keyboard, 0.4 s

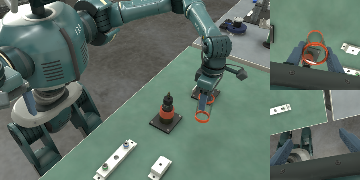R -276 425 380, 0 100 0, -60 0 -80, 110. L 233 587 631, 1 100 0, -55 1 -83, 50. Base. Camera 767, 0 65 76, 100 0 0

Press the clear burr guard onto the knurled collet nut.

L> a67 r48 w47 x13
